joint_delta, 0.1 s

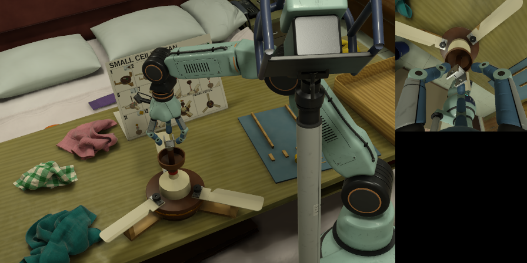R joints -44 26 73 -6 75 127, 405 375 279, -1 0 -100, 14 -99 0, 46, tips 0 -31 147, 27 15 147, -27 16 146. Torso joints 266. Base. Camera -707 728 1290, 70 -28 -65, -42 -91 -6

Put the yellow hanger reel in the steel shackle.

R500491483501526502500t500500500i500500500m500500500 B500500500
